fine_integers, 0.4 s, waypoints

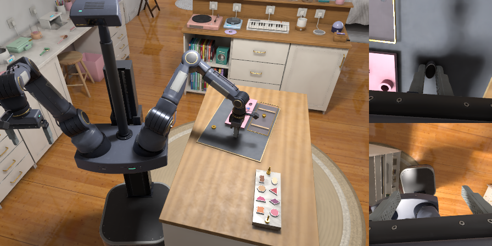R 396 -203 1284, 0 0 -100, 0 -100 0, 110. L -25 602 909, 0 0 -100, 90 -43 0, 18. Base. Camera 1144 317 1983, -76 1 -65, 2 100 -1
39554,-20315,128443,31412,-15,-14,11000,-2495,60248,90869,-26522,-16802,66,1826,0,0,0

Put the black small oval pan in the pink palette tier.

39545,-20295,128446,31422,-15,-5,11000,-2595,60321,92946,-26682,-16583,-53,49,6,-3,1
